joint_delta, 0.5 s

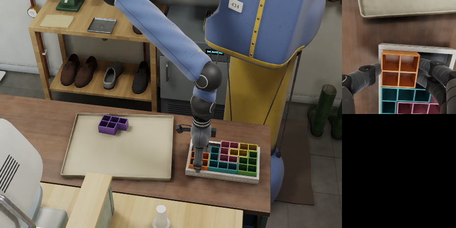R joints 106 8 -113 98 -67 13 -24, 712 114 53, -1 0 -100, -92 -40 1, 62, tips 0 -42 177, 15 43 178, -15 42 178. Torso joints 698. Base. Camera 1671 592 1266, -62 -39 -68, -53 85 1

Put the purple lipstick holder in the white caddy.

R500500500500500499500511t500494500i500504500m500504500 B500500500
